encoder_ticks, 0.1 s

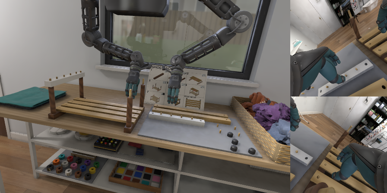R joints -24 17 -73 100 -56 -72 87, 88 39 131, -1 2 -100, 100 1 0, 47, tips 15 16 125, 21 78 126, 4 78 125, -13 78 122. L joints -12 64 -86 118 -52 -65 116, 84 249 132, 0 2 -100, -100 -1 0, 46, tips 15 -16 125, 21 -77 125, 4 -77 125, -12 -78 121. Torso joints 709. Base. Camera 988 278 426, -93 -18 -31, -21 97 8
1778,2239,1212,3190,1411,1234,3038,47,15,16,125,21,78,126,4,78,125,-13,78,122,1910,2778,1071,3394,1462,1304,3366,46,15,-16,125,21,-77,125,4,-77,125,-12,-78,121,709,0,0,2048

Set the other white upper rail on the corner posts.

1778,2240,1212,3191,1411,1234,3037,47,15,15,125,21,78,126,4,78,125,-13,78,122,1910,2777,1071,3394,1462,1304,3366,46,15,-15,125,21,-77,125,4,-77,125,-12,-78,121,709,0,55,2050
